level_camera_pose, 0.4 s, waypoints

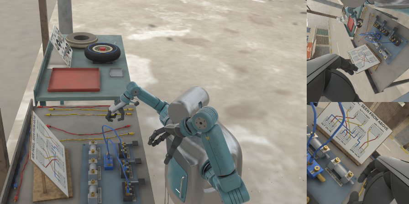R -147 1130 1745, 0 100 -5, -96 -1 -28, 14, tips 18 27 106, 17 67 107, 6 44 74. L 72 761 1001, -52 81 -27, 39 -6 -92, 96, tips 15 12 123, 21 -106 124, 4 -106 125. Base. Camera 2153, 3 49 87, 100 -7 0
R463782686500600495404499472014t500500500i500500500m500500500 L518690500448581473539494408096t500500500i500500500m500500500 B500500500

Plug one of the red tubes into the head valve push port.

R467798712503598520400503503014t500501500 B500501500
